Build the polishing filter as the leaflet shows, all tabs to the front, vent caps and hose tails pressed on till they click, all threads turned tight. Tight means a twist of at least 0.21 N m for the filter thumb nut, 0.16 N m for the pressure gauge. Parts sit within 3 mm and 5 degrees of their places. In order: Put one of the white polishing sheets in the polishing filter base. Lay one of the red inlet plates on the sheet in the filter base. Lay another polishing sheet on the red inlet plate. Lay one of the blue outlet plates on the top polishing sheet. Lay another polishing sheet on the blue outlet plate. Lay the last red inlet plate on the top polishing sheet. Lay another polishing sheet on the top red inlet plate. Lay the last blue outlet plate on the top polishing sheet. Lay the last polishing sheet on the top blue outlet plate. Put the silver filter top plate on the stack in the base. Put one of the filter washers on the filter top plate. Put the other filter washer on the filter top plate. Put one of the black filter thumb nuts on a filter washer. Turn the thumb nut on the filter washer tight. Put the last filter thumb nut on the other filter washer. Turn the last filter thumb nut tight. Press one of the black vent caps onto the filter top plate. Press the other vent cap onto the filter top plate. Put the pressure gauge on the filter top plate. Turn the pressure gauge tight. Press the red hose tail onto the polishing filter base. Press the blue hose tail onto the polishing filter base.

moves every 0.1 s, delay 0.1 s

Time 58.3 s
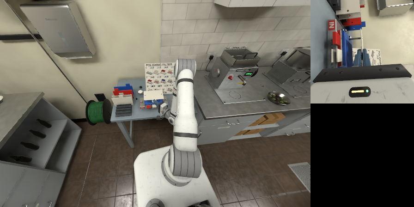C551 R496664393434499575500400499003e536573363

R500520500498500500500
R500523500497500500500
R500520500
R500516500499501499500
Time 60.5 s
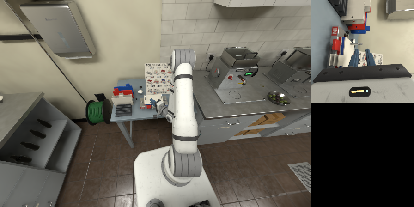C551 R488658390435519574482402509020e525554352

R447487527484507479500
R447489527481511485500
R448492526477514491500
R448493524474516495500
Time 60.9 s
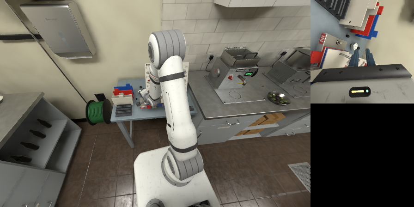C551 R466651402453552571456416533020e506535328

R450495521472516500500
R453497517472515504500
R457499515472513507500
R458499514472511509500
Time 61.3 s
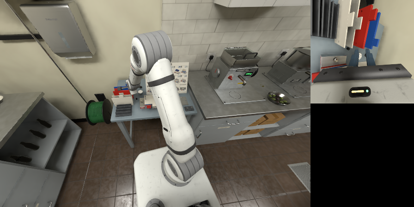C551 R442649412468580551470441575020e494538327

R456499512472508512500
R458500512471507513500
R459501512471504514500
R460501512473501515500
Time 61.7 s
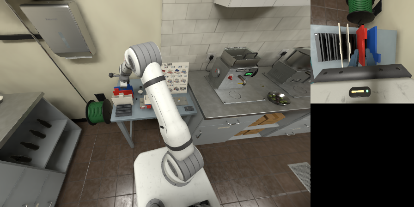C551 R423648417458589519488474596020e488552339

R469507510480499513500
R480513506487499509500
R491511503493499505500
hold
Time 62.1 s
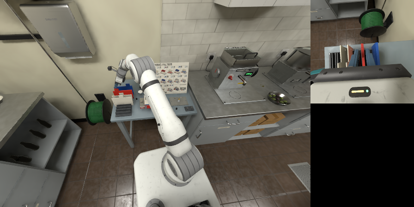C551 R412650420445583496490498599020e486565348

R501500500500500501500
hold
R501502500
R501508500
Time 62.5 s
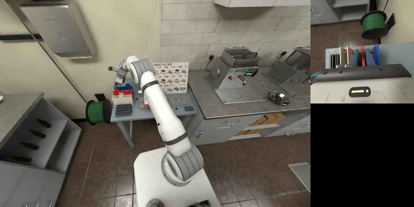C551 R411651421443582494489500599020e486567349

R501516500
R500520500500501500500
R500520500
R500512499
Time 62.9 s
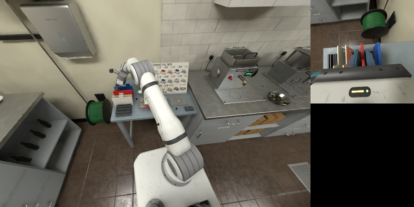C551 R411658421443582494490500600020e485570351

hold
hold
R501500500500500500481
hold
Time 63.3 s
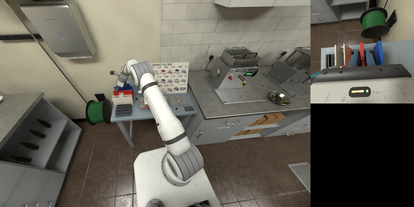C551 R411660421443582495490500600020e485571351

hold
hold
hold
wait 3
R500476500
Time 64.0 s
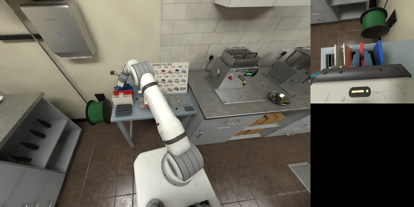C551 R412660421443582495490500600010e485571351

R500454500
R505442500
R510444501
R515445501501500499500
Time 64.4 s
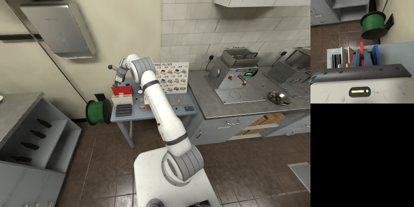C551 R412645421443582495490500600010e487564348

R518449498504500498500
R520460490511501495500
R520473484517502492500
R519488480521501491500
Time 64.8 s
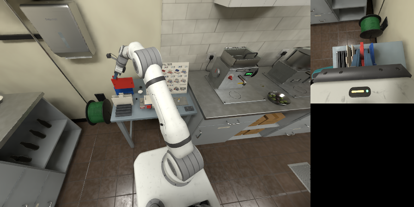C551 R421624418447585505492489599010e494545335

R518499479522499490500
R519505480523498491500
R519507481523496492500
R522508482523495492500
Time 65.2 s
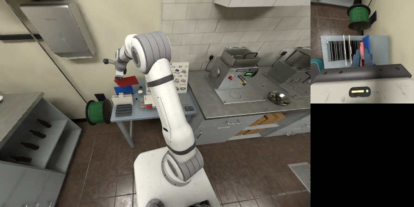C551 R429623410458584533487458590010e498531319

R524510483523494492500
R525512483523492494500
R528514484522492495500
R532515486522491496500
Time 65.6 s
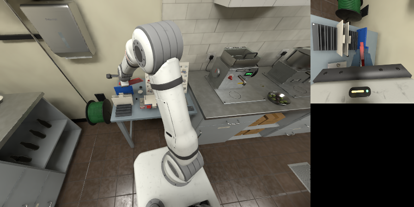C551 R439628403461573556473433569010e502526310

R534517487522489498500
R538519488522489500500
R543522489522490503500
R546524490521491507500
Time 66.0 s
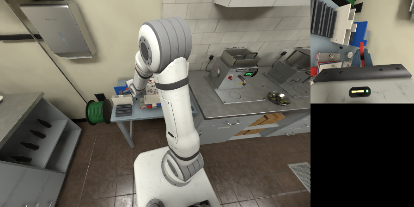C551 R451635398454556569464417543010e505526312

R548526491519492511500
R546527492516495516500
R543528493514497520500
R537528495512498521500
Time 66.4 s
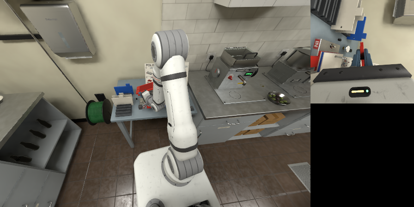C551 R473648393438524575478403512010e514545343

R530527497510499519500
R518522498506500512500
R507516499503500505500
R501509499
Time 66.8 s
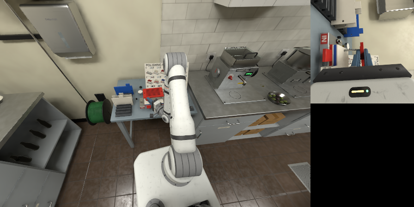C551 R484657391434501575499400501010e522565358

R500503500501501500500
hold
hold
R500502500
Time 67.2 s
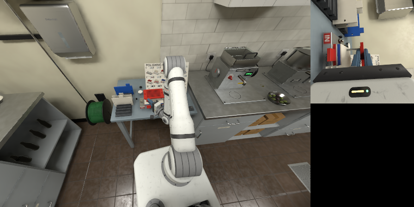C551 R484660391435500576500400500010e522568360

R500505500
R499505500501499500500
R499504500
R500504500
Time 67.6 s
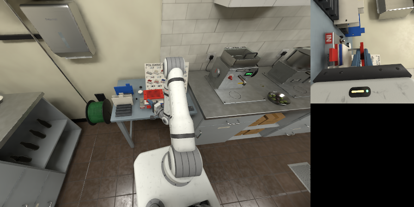C551 R484661391434499575500400499010e522571362

R500504500
hold
R500500500
hold
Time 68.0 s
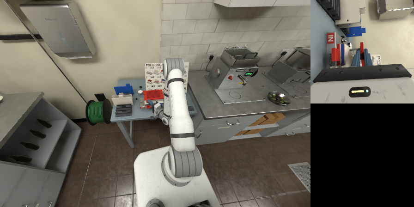C551 R484663391434499575500400499010e522572362

hold
R500509500499500500500
R500518500498500500500
R500521501498500500500
R500518500
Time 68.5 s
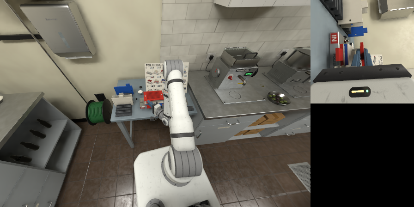C551 R484667392434501575500400501010e521575364

R500515500499499499500
R500510500
R499505500
R499501500500500500500
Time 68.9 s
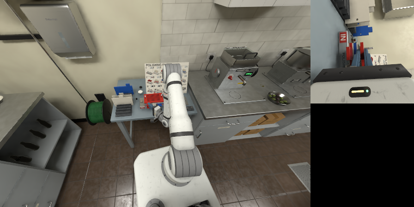C551 R484674391434502575500400503010e521582366

hold
hold
R500500500500500500512
hold
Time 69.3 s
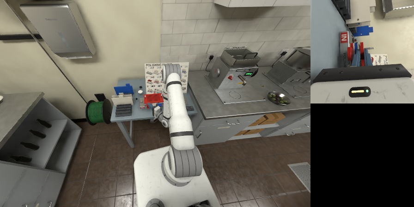C551 R484674391434503575500400503010e521581366

hold
hold
hold
hold
R502498483
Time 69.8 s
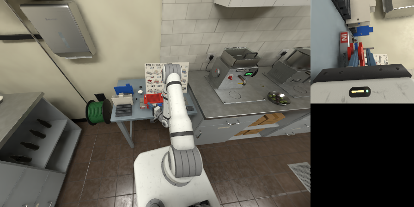C551 R484674392434503575500400503022e521582366

R503493470500500500497
R500476479500500498500
R494460498499500494500
R484458510496500486500
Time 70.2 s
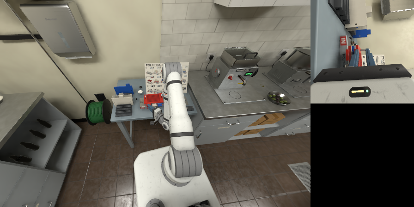C551 R483665384435506576496400504019e520571362

R475465513493501479500
R468475514489504476500
R463483515486507475500
R460487516481510479500
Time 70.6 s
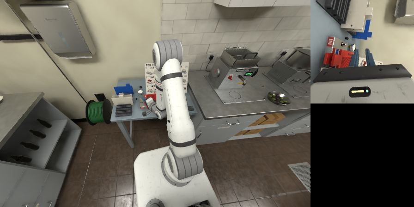C551 R471653391446537576465408519019e506540335

R460489515477513485500
R462491512474514493500
R464494509472514498500
R467497507471513502500
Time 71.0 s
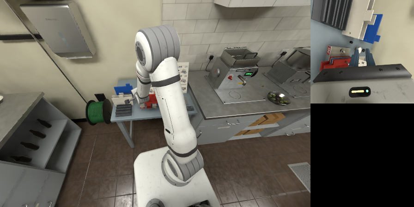C551 R456649396464565567460424552019e501531319

R470498506472511505500
R477500504477508506500
R483500502482505506500
R483499501485504506500
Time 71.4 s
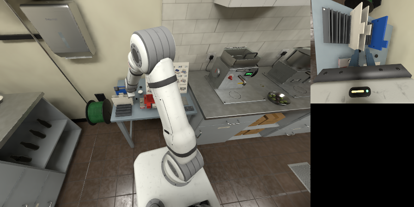C551 R444649398468584544474447581019e498531318

R483498502485504506500
R479500503480504509500
R475500504475504512500
R473500504473503514500
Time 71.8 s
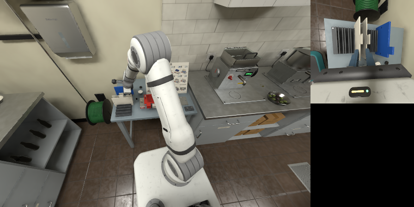C551 R434648399458589519486473595019e496537327

R474501503475502514500
R481507502482501511500
R489512501489500508500
R495509500495500504500
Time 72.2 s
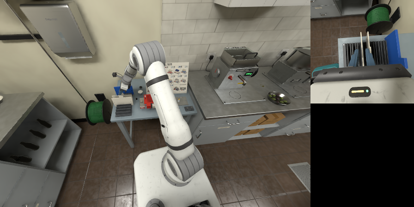C551 R426651400444583496490498599019e494547337

hold
hold
hold
R500509500
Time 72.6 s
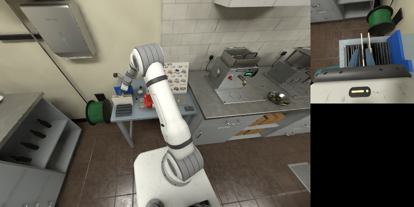C551 R426651400443582495490499599019e493548338

R500517500
R500521500
R501519500
R501512499
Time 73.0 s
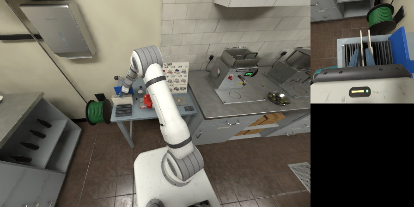C551 R426658400443582494490499599019e492550340

R500504500500500500500
hold
R500499500500500500481
hold
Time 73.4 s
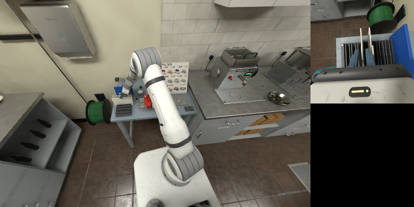C551 R426661400443582494490500599019e492552341

hold
hold
hold
hold
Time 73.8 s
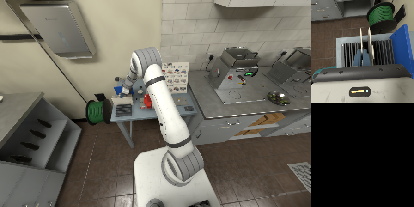C551 R426660400443582494490500599003e492552341

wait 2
R500477500
R500453499
R503442496502500500500
R505446491505500501500
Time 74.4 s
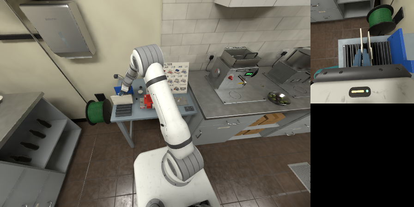C551 R426648400443582495490499599003e495544335

R510455479511500501500
R516463468518500501500
R520469464522499500500
R521475469523498497500
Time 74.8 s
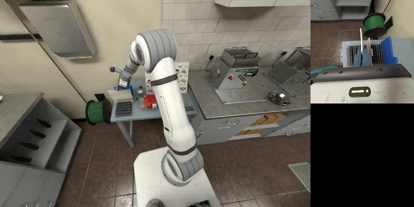C551 R430631392442581508490483598003e501531320

R518485481523497492500
R515494492522497489500
R514501499522497487500
R515506502522497486500
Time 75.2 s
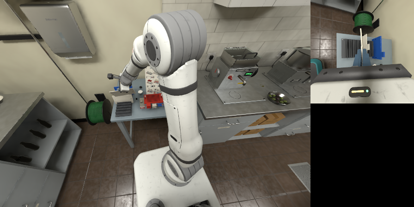C551 R437624383448579533483452586003e508521302

R517508503521496486500
R519509504521495488500
R521512505522494489500
R524514505523492491500
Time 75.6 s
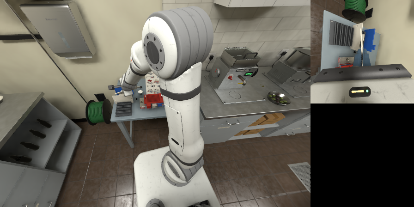C551 R445627384461573556468433566003e508520298

R530517506523491492500
R536518508523491494500
R544521510522491499500
R550524510520491504500
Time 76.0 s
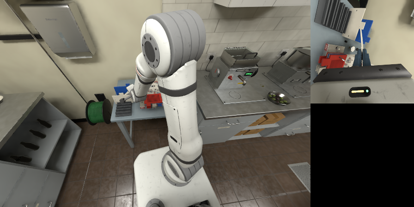C551 R457634387461556573452420536003e507522304

R552526510516492511500
R551526509512493517500
R547525507508495522500
R542524505506496525500
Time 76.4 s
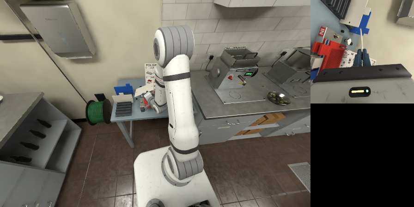C551 R478645391446531578461408510003e514535331

R535525504506496525500
R529526503505497522500
R519522502503498514500
R508517501502500506500
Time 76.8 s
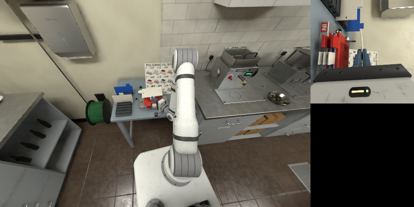C551 R495657392434502575498400501003e535565358

R501509500
R500504500
hold
hold
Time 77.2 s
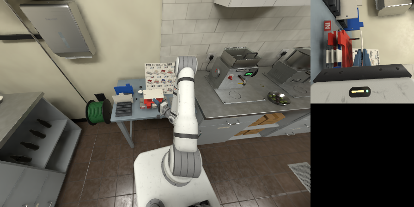C551 R496660392434499576500400499003e535569361

R500502500
R500505500
R500506500
R500505500
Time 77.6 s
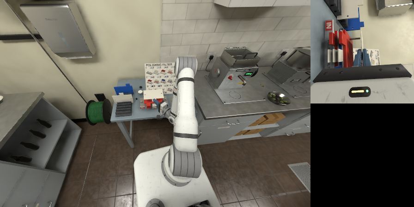C551 R496661392435500576500400500003e535570361

R500504500
R500504500
hold
R500501500
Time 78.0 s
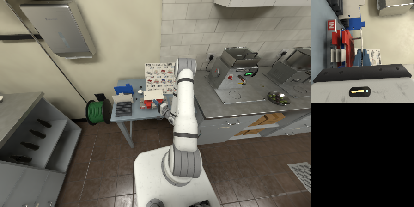C551 R496664392435500576500400499003e535572362

hold
hold
R500510500498499500500
R500520500497499500500
R501521500498500500500
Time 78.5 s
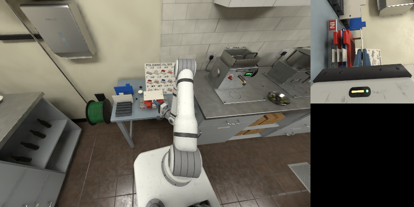C551 R496666393434501575500400501003e536576364

R500515500
R500507500499500499500
R500502500
hold
